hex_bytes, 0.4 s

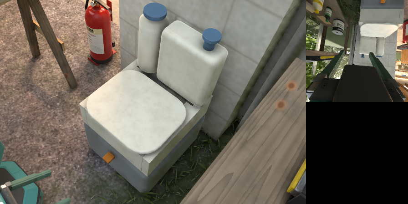R -189 719 233, 69 46 56, -64 3 76, 80. Camera 1447, 6 82 57, 100 -7 0

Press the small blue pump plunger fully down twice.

5AF8D9B5B87280557A800
